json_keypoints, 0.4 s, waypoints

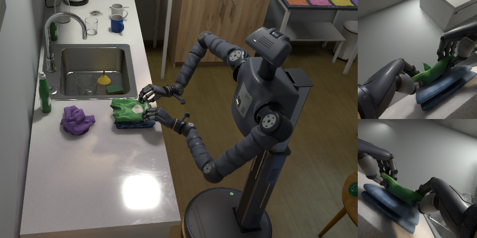R 511 -299 66, 84 34 -43, 40 16 90, 4, tips 16 37 124, 21 56 126, 3 56 126, -13 49 122, -28 51 109. L 513 -193 65, 81 -39 -43, -39 19 -90, 3, tips 16 -38 124, 22 -57 126, 4 -55 126, -13 -49 122, -28 -51 109. Base. Camera 827 1312 1434, -23 -71 -66, -97 21 11
{"right": {"points": [410.4, -339.4, 117.4, 506.1, -300.7, 55.0, 515.5, -296.8, 76.3], "thumb": [16.2, 37.5, 123.8], "index": [21.4, 56.1, 125.6], "middle": [3.5, 56.1, 125.6], "ring": [-12.6, 49.4, 121.9], "little": [-27.7, 50.5, 109.1]}, "left": {"points": [415.2, -146.1, 117.2, 508.3, -190.9, 55.1, 517.1, -195.1, 75.5], "thumb": [16.1, -38.4, 123.8], "index": [21.5, -56.8, 125.7], "middle": [3.8, -55.4, 126.0], "ring": [-12.7, -49.2, 121.9], "little": [-28.1, -50.9, 109.3]}, "base": [0.0, 0.0, 0.000]}

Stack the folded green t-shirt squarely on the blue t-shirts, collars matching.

{"right": {"points": [403.1, -337.0, 115.1, 496.2, -299.0, 48.9, 505.0, -295.3, 66.4], "thumb": [17.5, 59.1, 115.1], "index": [20.2, 42.2, 119.9], "middle": [4.5, 48.8, 122.6], "ring": [-13.0, 49.8, 121.2], "little": [-27.6, 51.0, 109.1]}, "left": {"points": [407.5, -145.6, 114.8, 498.4, -189.1, 48.8, 507.0, -193.3, 66.5], "thumb": [17.2, -58.6, 115.1], "index": [20.2, -43.8, 120.6], "middle": [4.4, -47.4, 122.0], "ring": [-12.6, -48.8, 121.8], "little": [-28.0, -50.8, 109.3]}, "base": [0.2, 0.0, 0.000]}
